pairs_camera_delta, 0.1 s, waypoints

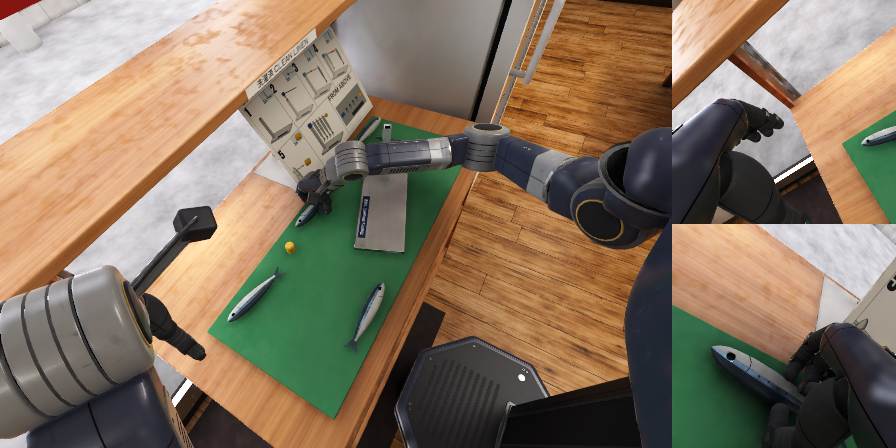R -56 -44 868, 6 60 80, -81 -44 39, 13, tips 17 25 106, 18 64 108, 6 43 74, -10 40 66, -21 39 60. L -211 125 391, 11 56 82, 85 38 -36, 96, tips 15 12 123, 21 -106 124, 4 -106 125, -13 -107 122, -28 -104 102. Base. Camera 695, -10 -56 -83

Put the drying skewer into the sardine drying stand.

R: position x=+0 y=+0 z=+0 rotation rx=+0.0 ry=-0.3 rz=-0.1 grip=-2 thumb thumb_x=+1 thumb_y=+2 thumb_z=+0 index index_x=+1 index_y=-3 index_z=-2 middle middle_x=+0 middle_y=+0 middle_z=+0 ring ring_x=+0 ring_y=+0 ring_z=-1 little little_x=+0 little_y=+0 little_z=-1 | L: position x=+0 y=-1 z=+0 rotation rx=+0.0 ry=+0.0 rz=+0.0 | base forward=+0 left=+0 turn_left=+0.0
